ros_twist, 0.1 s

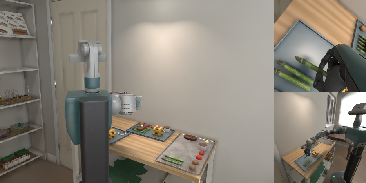R 628 -75 83, -18 26 -95, 58 -75 -32, 2, tips 18 34 106, 18 57 108, 7 44 64, -10 43 57, -22 41 52. Base. Camera -922 28 691, 95 -24 -22, -24 -97 3

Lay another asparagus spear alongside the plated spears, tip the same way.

twist: {linear: {x: 0.063, y: 0.086, z: -0.162}, angular: {x: 0.00, y: 0.00, z: 0.00}}
gripper: {position: 0.000}
thumb: {thumb_x: 0.000, thumb_y: 0.000, thumb_z: 0.000}
index: {index_x: 0.000, index_y: 0.000, index_z: 0.000}
middle: {middle_x: 0.000, middle_y: 0.000, middle_z: 0.000}
ring: {ring_x: 0.000, ring_y: 0.000, ring_z: 0.000}
little: {little_x: 0.000, little_y: 0.000, little_z: 0.000}
cmd_vel: {linear: {x: 0.000, y: 0.000}, angular: {z: 0.00}}
